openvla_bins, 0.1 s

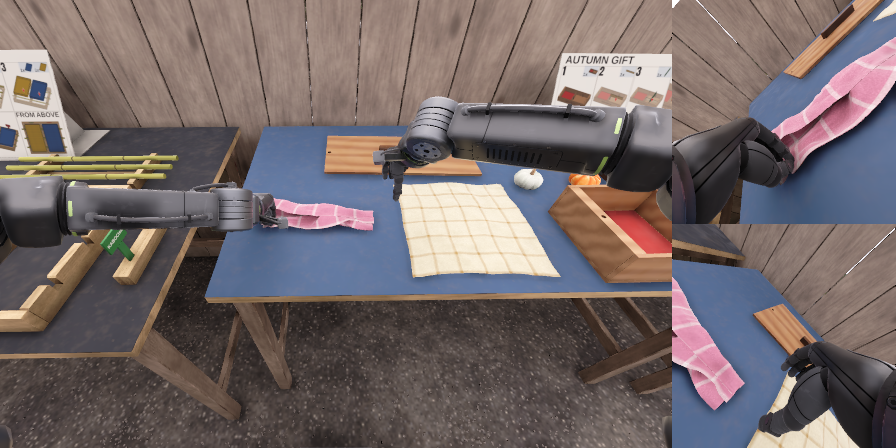R 121 -85 597, 0 69 72, -12 -72 69, 60, tips 13 3 105, 18 76 105, 3 76 105, -11 76 102, -23 77 91. L -156 -3 655, 1 57 82, -3 82 -57, 0, tips 14 -40 101, 18 -46 104, 4 -45 105, -10 -43 103, -23 -44 92. Base. Head 0 46. Camera 482, 0 -69 -72

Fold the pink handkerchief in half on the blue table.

128 128 128 128 128 128 191 128 128 128 128 128 128 128 128 128 128 128 128 128 128 128 129 125 125 126 128 128 0 128 128 128 128 128 128 128 128 128 128 129 128 128 128 128 128 128 128 128 128
